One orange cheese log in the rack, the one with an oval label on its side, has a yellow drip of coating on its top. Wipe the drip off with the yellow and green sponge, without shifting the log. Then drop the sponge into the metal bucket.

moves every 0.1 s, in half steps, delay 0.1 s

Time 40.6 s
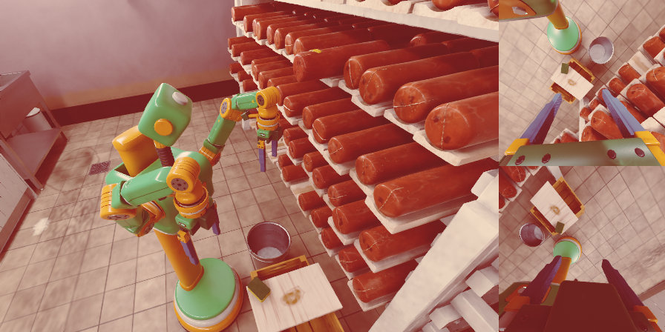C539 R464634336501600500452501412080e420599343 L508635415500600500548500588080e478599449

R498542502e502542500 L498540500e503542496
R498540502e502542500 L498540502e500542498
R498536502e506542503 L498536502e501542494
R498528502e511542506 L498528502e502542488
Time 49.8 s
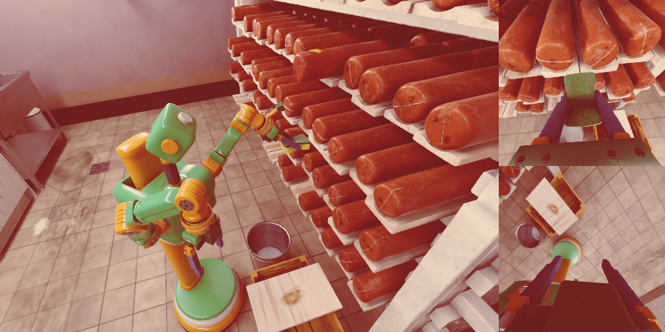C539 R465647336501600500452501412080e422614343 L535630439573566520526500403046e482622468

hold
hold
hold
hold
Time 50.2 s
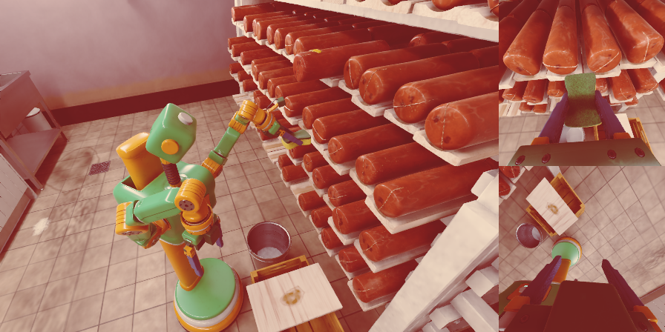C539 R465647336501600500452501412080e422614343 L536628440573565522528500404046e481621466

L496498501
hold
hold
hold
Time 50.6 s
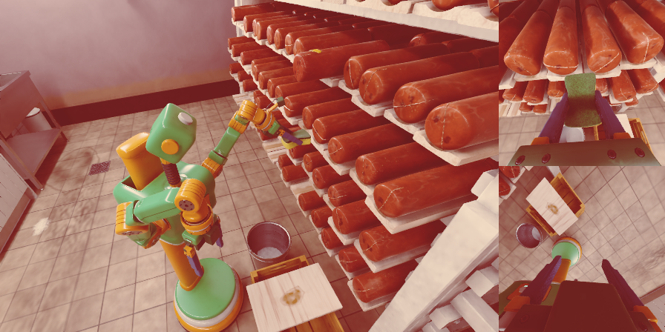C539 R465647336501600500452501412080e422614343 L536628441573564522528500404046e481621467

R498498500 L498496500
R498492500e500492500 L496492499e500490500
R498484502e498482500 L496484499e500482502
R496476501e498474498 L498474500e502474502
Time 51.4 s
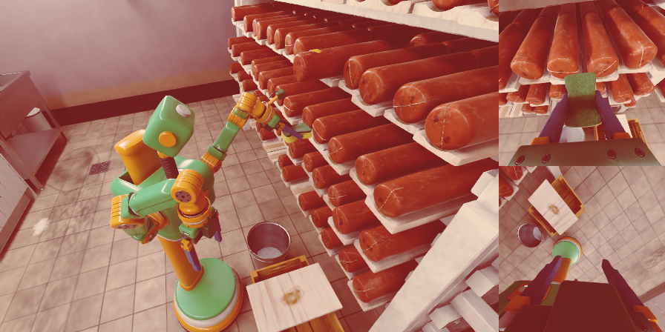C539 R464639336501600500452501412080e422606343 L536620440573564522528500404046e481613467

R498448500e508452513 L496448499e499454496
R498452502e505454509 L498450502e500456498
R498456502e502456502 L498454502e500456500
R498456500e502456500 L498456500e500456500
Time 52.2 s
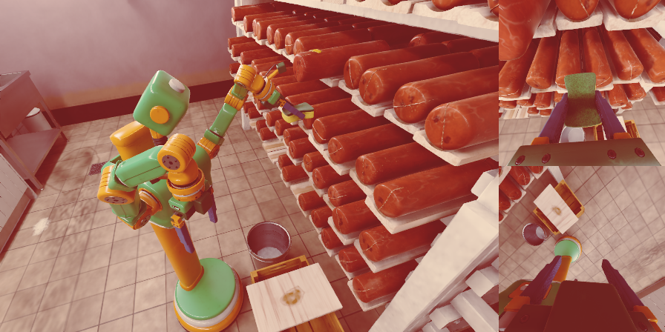C539 R464619336501600500452501412080e423587346 L536600440573565522528500404046e481594466

R498458502e501458496 L498458502e502458502
R496456499e502456500 L498456502e500456500
R496458499e502458498 L498456500e500456500
R498456500e504456503 L496454499e500456498
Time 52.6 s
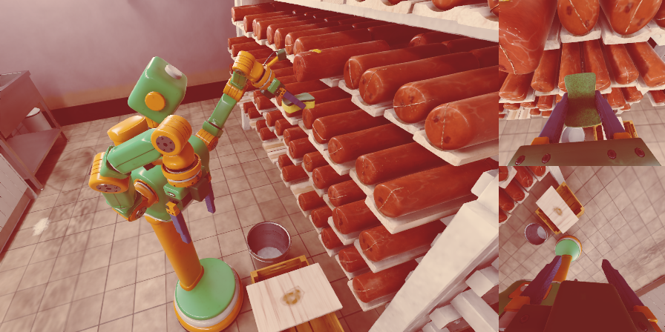C539 R465610336501600501452501412080e423578346 L536591441573564522528500404046e481585466

R498458500e503458496 L496456499e502458500
R498456500e500456498 L498456500e502456500
R496456501e500456498 L498456500e500456500
R496456501e502456500 L498456502e500456500
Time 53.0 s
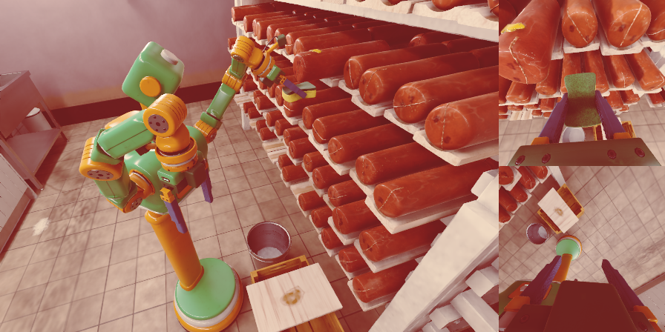C539 R465601336501600500452501412080e423568345 L536581440573564522528500404046e481575466

R496456499e502458500 L496456501e500458500
R498456500e502458498 L496456499e502458500
R498456500e502458498 L496454499e502456498
R498458500e502458498 L498456500e500456500
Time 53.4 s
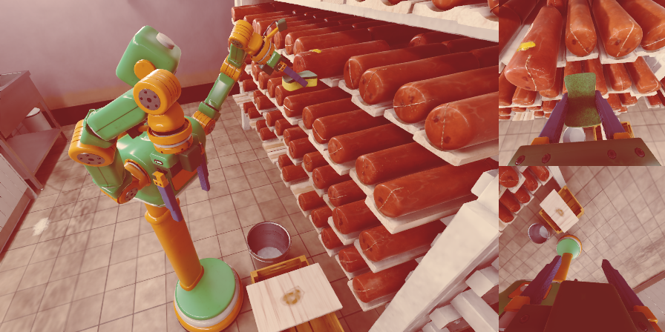C539 R465591336501600500452501412080e423559345 L536572440573564522528500404046e481566466

R496456499e502456502 L498454500e500456498
R496456501e502456500 L498456500e500456500
R496454501e502456500 L496454501e500456500
R498458502e501460494 L496458501e502458502
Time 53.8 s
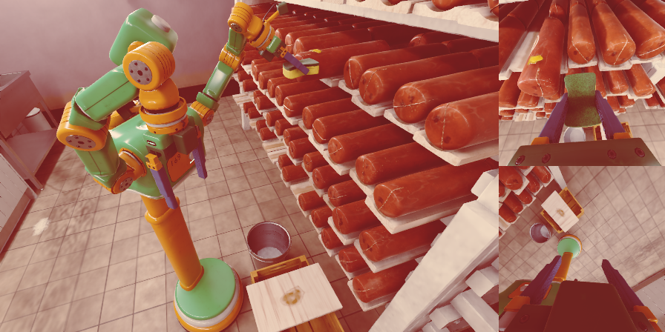C539 R465582336501600500452501412080e422550345 L536563440573565522528500404046e481557466

R498464500e498462486 L496464499e503460505
R496474499e494466485 L498472500e503466505
R496482499e497476493 L498480500e502478502
R496490499e502490500 L496490499
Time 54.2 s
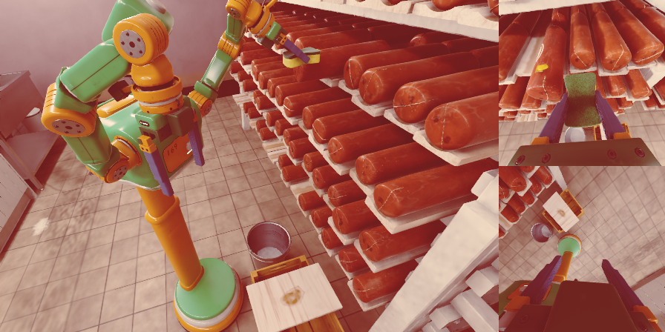C539 R465575336501600500452501412080e422541343 L536555441573564522529500404046e481548467

L496496499
hold
hold
L519498525516500504500
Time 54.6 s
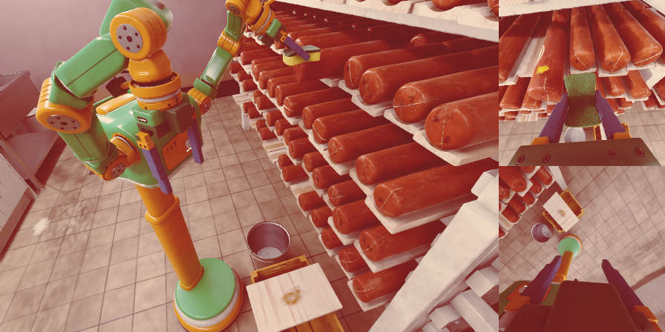C539 R465573336501600500452501412080e421540343 L536554440573564522529500404046e481547467

L541498549531500509500
L552500558537500511500
R500500502 L554498558539500512500
L552496560539500510500
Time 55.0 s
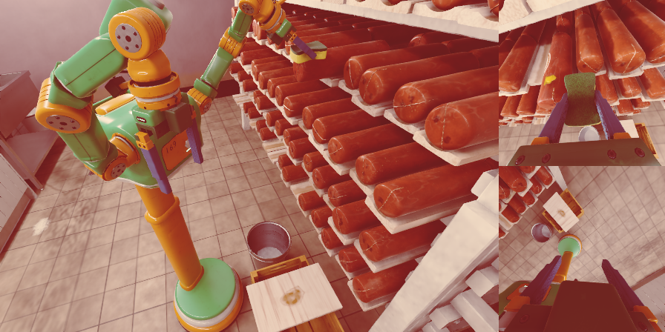C539 R464573336501600500452501412080e421540343 L543554448570564532528518406046e483548465

L550496560541500510500
L550494560541500508500
L546498557537500507500
L527524552524500503500
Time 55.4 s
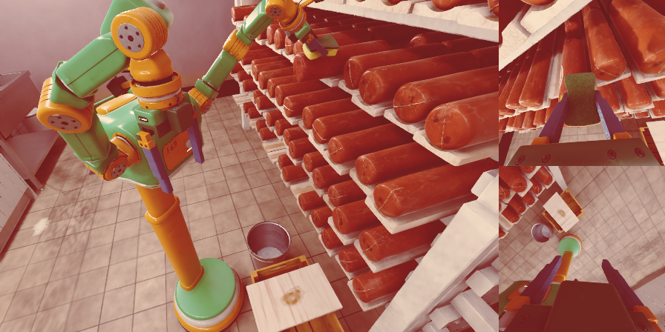C539 R465573336501600500452501412080e421540343 L555554460564558549525545414046e486549460

L504548545
L492538529
L490512515492500497500e493504521
L487494516469500491500
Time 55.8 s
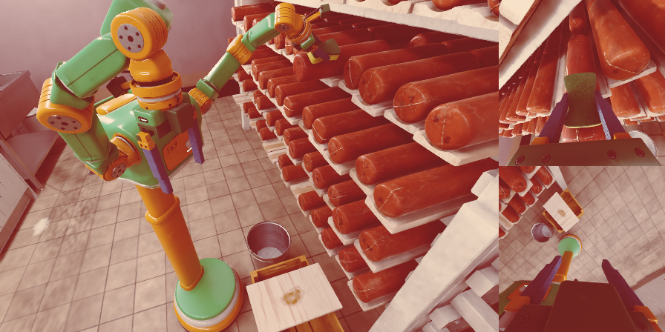C539 R465573336501600501452501412080e421540343 L559560469564553555524554420047e488554467

L484488526445500486500
L481488536434500482500
L480492540432498480500
L482500540432498480500
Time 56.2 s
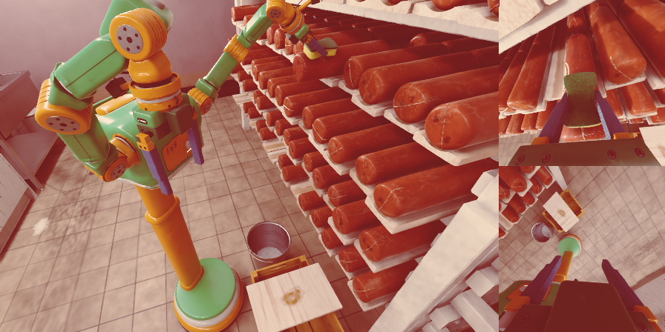C539 R465573335501600501452501412080e421540343 L556558472569562536527524407047e484555475

L485506536432498480500
L485510532434498480500e495564546
L483514530438498481500e496570540
L482512524453496487500e494554527
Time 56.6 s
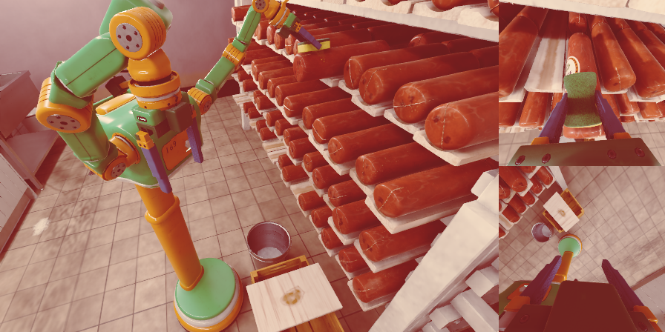C539 R464573336501600501452501412080e421540343 L553558480579561504526473407047e481566487

L480508511471498494500
L478504501488498498500
L474500496496498497500
L472488512497494490500
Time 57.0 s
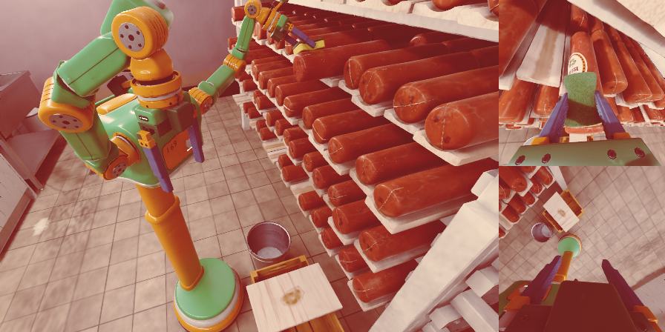C539 R465573336501600500452501412080e422540343 L550560483583555491525450417047e479574491

L468482536494488483500
L464498553488486488500
L461524561480486499500
L460546563476486511500
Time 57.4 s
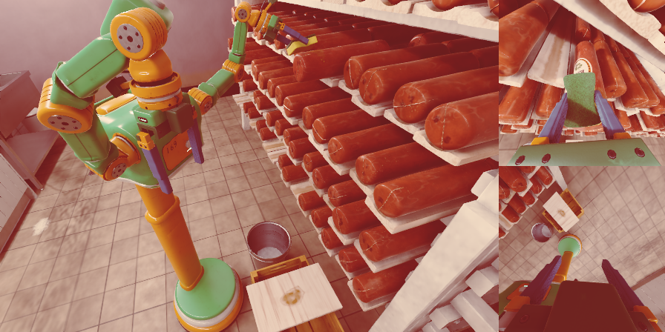C539 R465573336501600501452501412080e422540343 L544559489588548495526444421046e477580494

L463556559475488519500
L467552548477490519500
Re500500500 L468544540481492517500e487508506
L473532530486492514500e487502506
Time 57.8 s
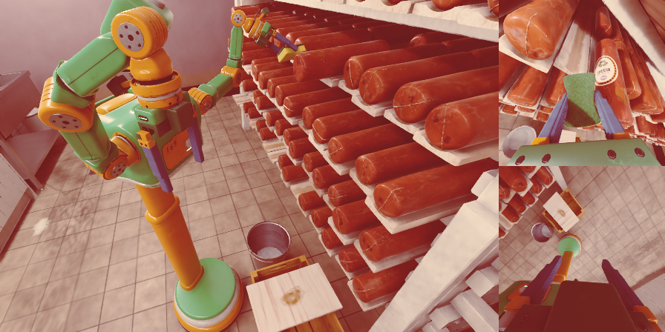C539 R465573336501600500452501412080e422540343 L537569502584554492537434435046e475585496

L481518517e492500503
Le496500499
hold
hold
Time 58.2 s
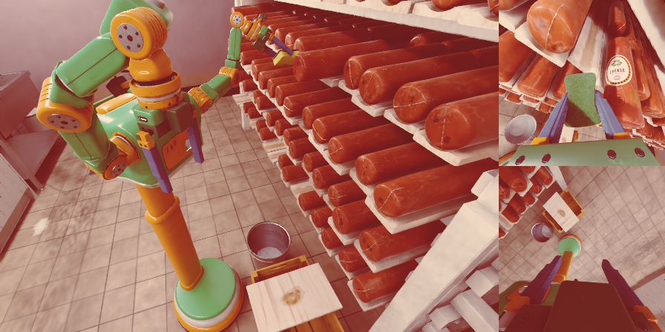C539 R465573336501600500452501412080e422540343 L534573506580559491543432440046e473586497

hold
hold
hold
hold
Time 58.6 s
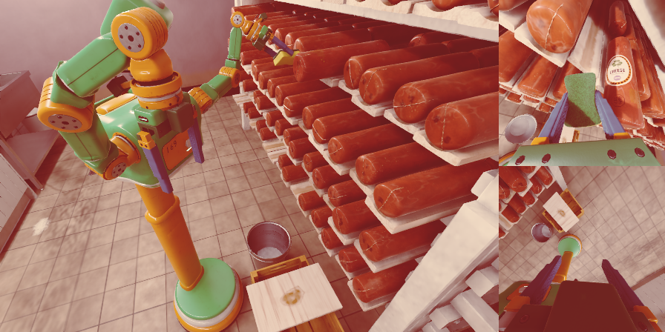C539 R465573336501600500452501412080e422540343 L534573506580559491543432440046e473585496

hold
hold
hold
Re502500502 L494498499e489498504
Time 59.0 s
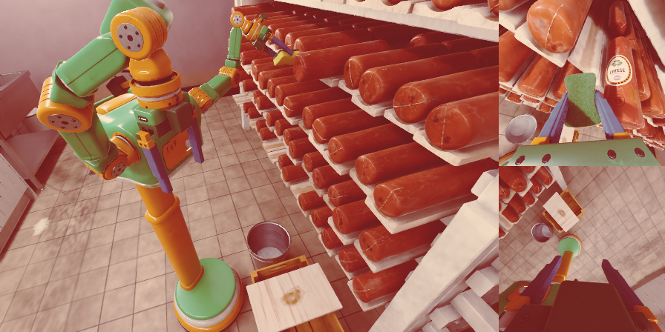C539 R465573336501600500452501412080e422540343 L534573506580559491543432440046e473585496

Le485498506
Re500500500 L494496499e485496506
L496496499500500498500e481496505
L496496499e479496505
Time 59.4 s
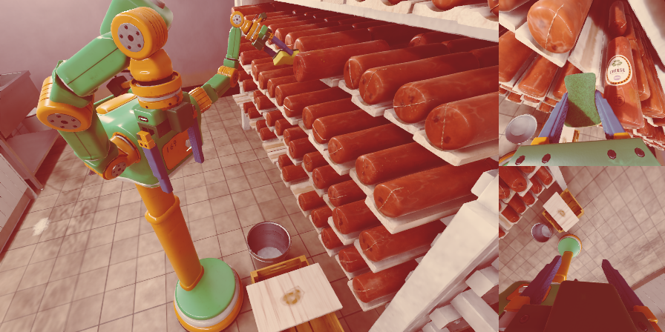C539 R465573336501600500452501412080e421540343 L534573505580559491543432440046e471585497

L496496499502500498500e477496507
Le473490508
L496496499e466486509
Le462482509
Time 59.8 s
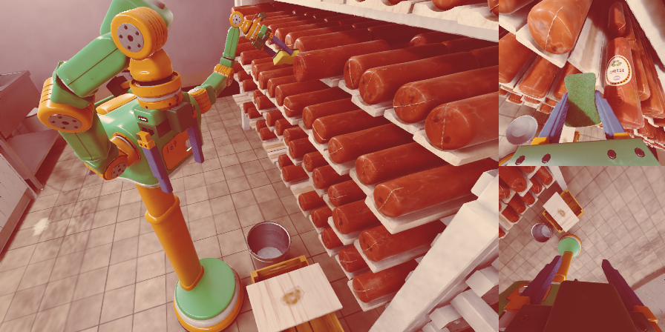C539 R465573336501600500452501412080e422540343 L534573505580559491543432440046e466584499

Le463482507
L497492495502500498500e461474504
L505466479516504500500e482452495
L514438462528508502500e507428483
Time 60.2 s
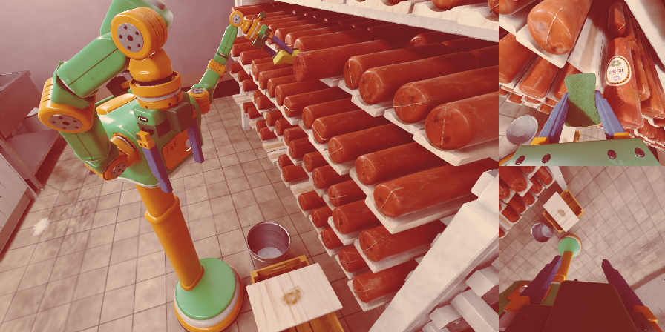C539 R465573336501600500452501412080e422540343 L534573505580559491543433440046e458579501

L522424447536510503500e513412470
L525420439538512504500e515406456
L528426433544512506500e520410444
L529440429547512507500e524420435
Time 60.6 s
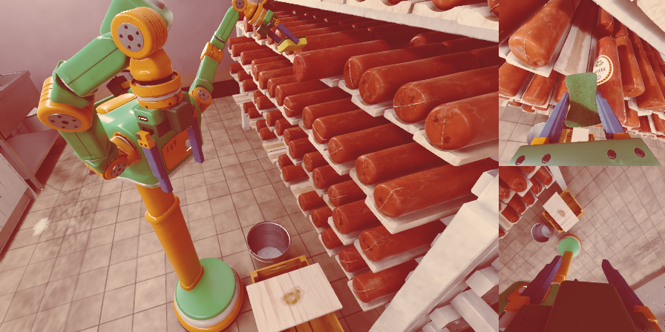C539 R465573336501600500452501412080e422540343 L538560497577563502542450424046e460561494

L529456427551514510500e524434433
L527470427553512510500e532450434
L527482429553512512500e538466437
L526490433553510514500e542476435
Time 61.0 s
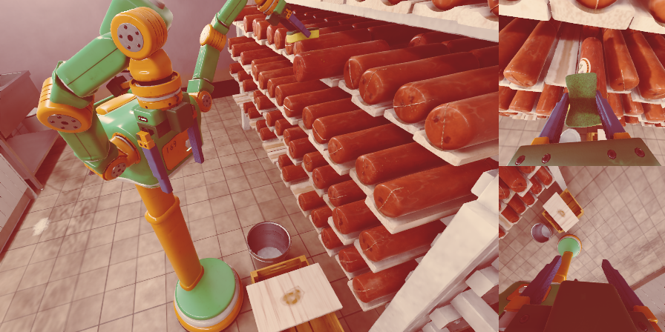C539 R465573336501600500452501412080e422540343 L545551482572566520539485409046e465546479

L523496439553510514500e543484440
L520504444554510516500e541492443
L517510454552510518500e540502449
L516516460552510518500e547514456
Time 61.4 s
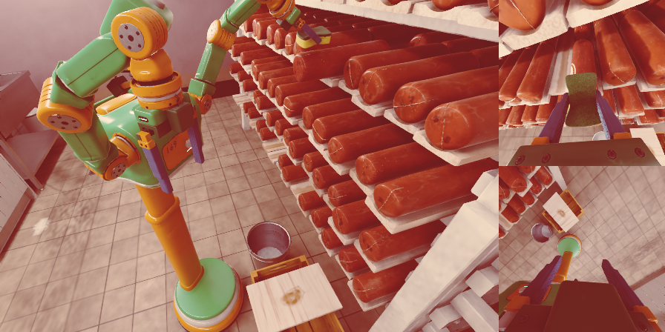C539 R465573336501600500452501412080e422540343 L550550469567562541532525409046e474542466

L515522464552508518500e550524463
L515528468552508518500e553532467
L514532474552506518500e549536471
L511536479552506518500e544538474
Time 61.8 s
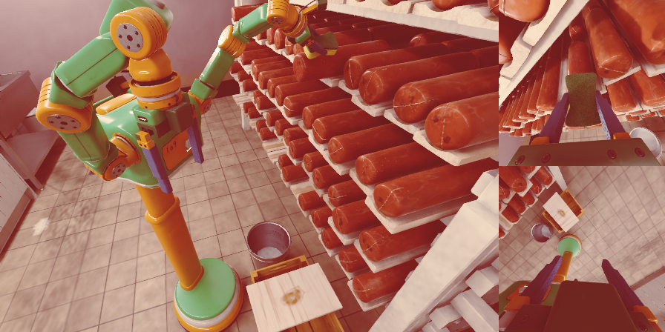C539 R465573336501600500452501412080e421540343 L554555461562552559520562424046e484546457

L508540485552504520500e540538478
L508542489550504519500e537540479
L503536505534502513500
L495524523515500506500
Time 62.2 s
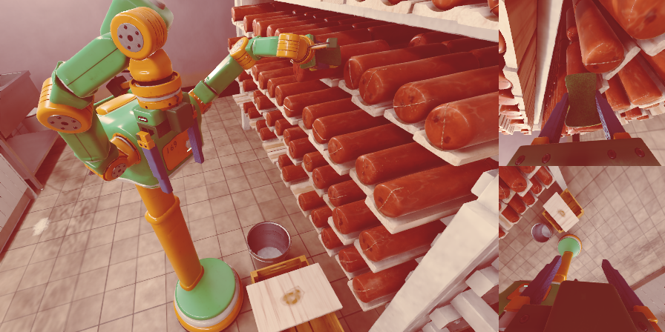C539 R465573336501600500452501412080e421540344 L557563458558535574508588453046e493554453

L489514531e494498525
L491508523e492492515
L490496513486500496500
L489486508471500492500
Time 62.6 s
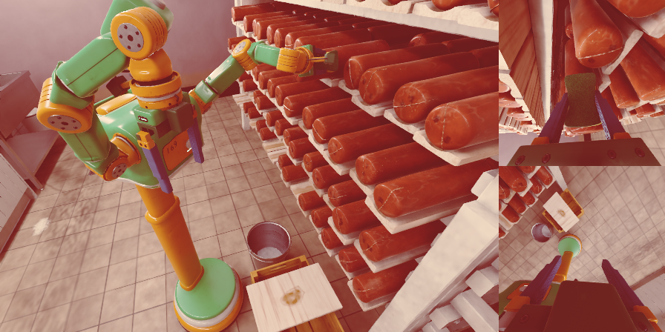C539 R465573336501600500452501412080e421540343 L556567462557531576505591459046e493555457

L487480508459500490500e478482523
L484478510457500488500
L482480514457500488500
L482482515459500488500e475490531
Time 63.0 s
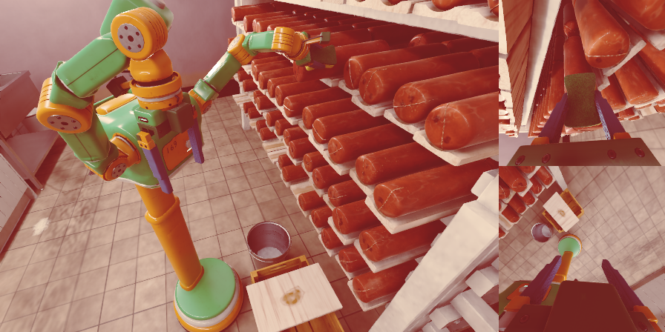C539 R465573336501600501452501412080e421540343 L555564464560545566511577437046e489552462

L480486511467498489500e476490527
L475490504477498493500e481494519
L471482492483500493500e481488507
L470462481481500493500
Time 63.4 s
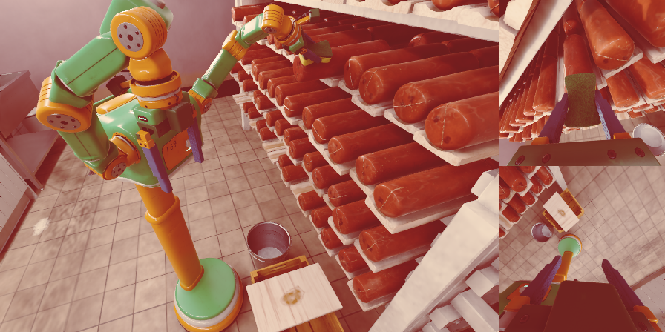C539 R465573336501600500452501412080e421540343 L551561466564555554516558420046e484550468

L468456471473498492500
L464464466465498491500
L461476460461500488500
L461486452462498486500
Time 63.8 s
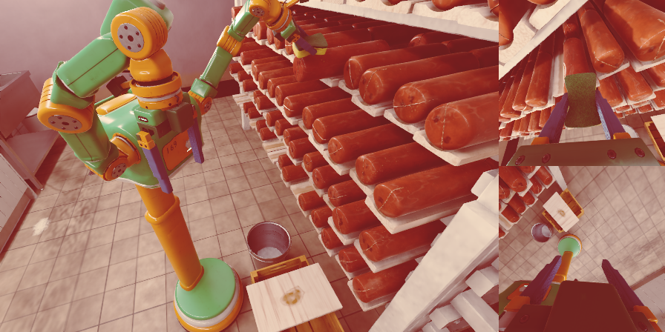C539 R465573336501600500452501412080e422540344 L545553460567561542519541411046e480547467

L461496438463496489500e482486495
L459502421465494489500
L458506411469492489500
L458506415473494492500
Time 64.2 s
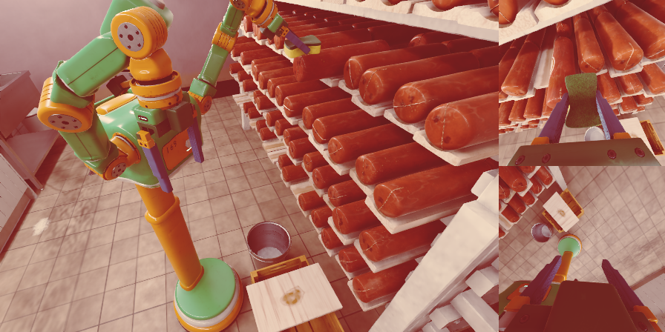C539 R465573336501600500452501412080e422540343 L537551448572564528524514404046e476544467

L470506441482496495500
L486504474
hold
hold
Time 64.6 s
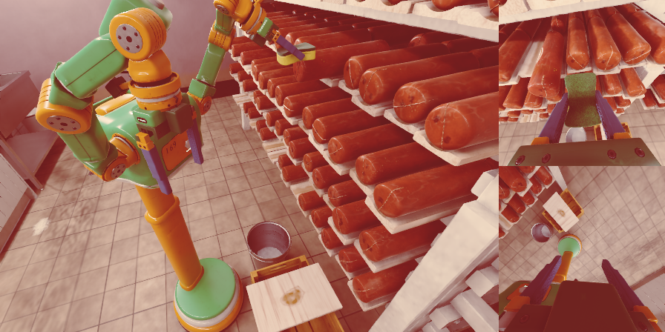C539 R464573335501600501452501412080e422540343 L531552435574564523529501404046e475541462

hold
L498500502498500500500
hold
L501502504508502503500
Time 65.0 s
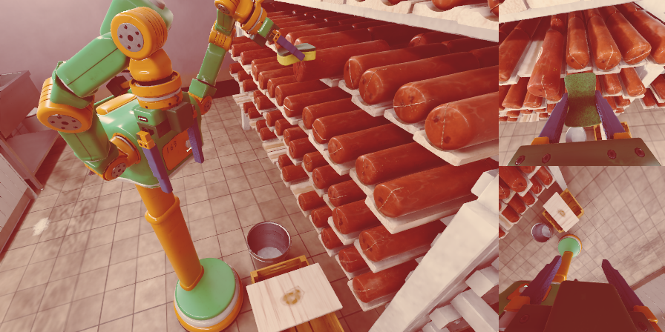C539 R465573336501600500452501412080e422540343 L532552435573564522529500404046e475541462

L521514521529502510500
L541524540548502515500
L550528548558502519500
L552528548560504519500
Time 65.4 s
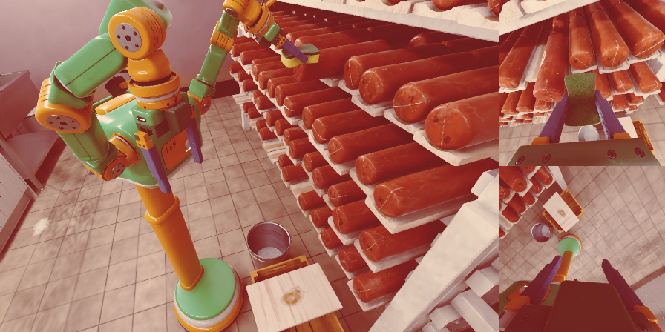C539 R464573336501600500452501412080e422540343 L536555440570564533527519406046e478542460

L550526548562504519500
L548522547562504519500
L546522545560502519500
L548522545560504519500
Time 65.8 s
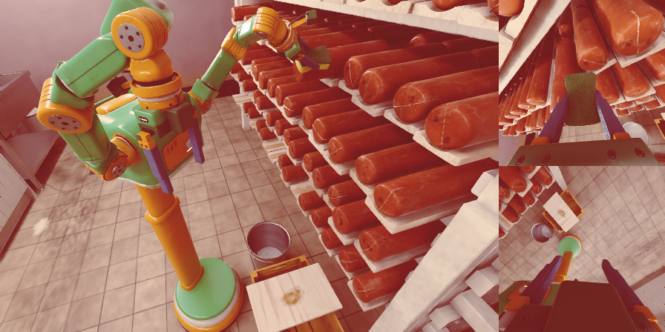C539 R465573336501600500452501412080e421540343 L547561450562554557518561423046e486547456

L548522543560504519500
L542520543554504516500
L520518541533502509500
L500516538512502502500
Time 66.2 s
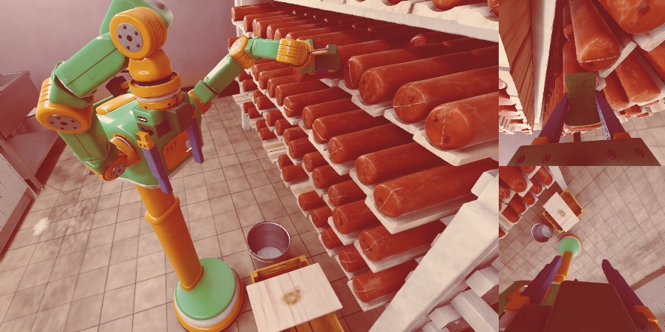C539 R465573336501600500452501412080e421540343 L557566459557535575506588454046e492553453

L490510527
L489502517494500499500
L488492510482500495500
L488486510471500492500
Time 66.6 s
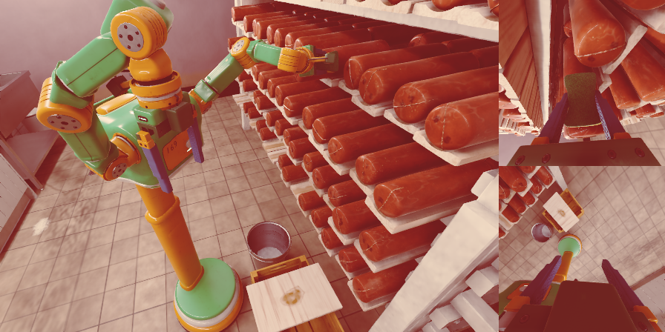C539 R465573336501600500452501412080e421540343 L558568465557532575505590457047e492554459

L486484512465500489500
L486484514465500489500
L486486514465498489500
L484486512467498491500
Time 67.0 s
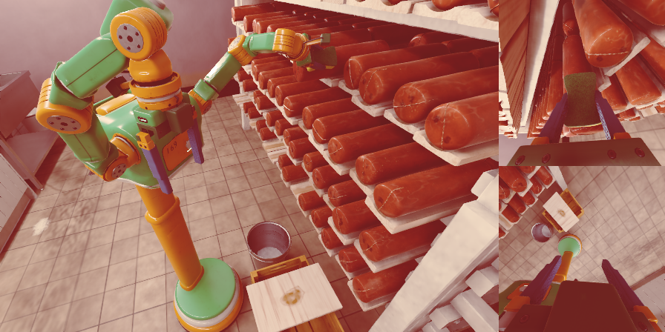C539 R465573336501600501452501412080e421540343 L556565466560545566510578438047e489553464

L480490509475500492500
L475488502479500493500e482488515
L469470489481498493500e478478499
L463456476477498493500e480472485
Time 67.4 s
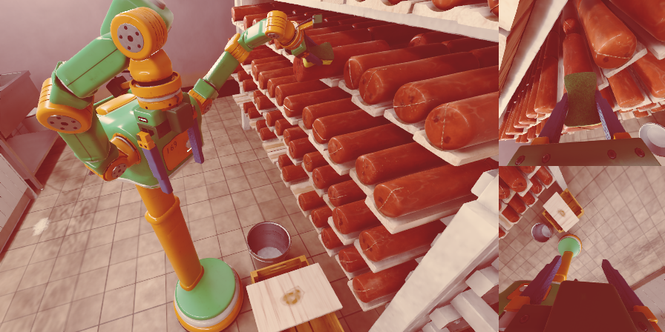C539 R465573336501600501452501412080e421540343 L553563467563554556515563423047e485552469

L461460464469500491500
L462472454463500489500
L465484450459498488500e480486501
L463492446459498488500e480488501
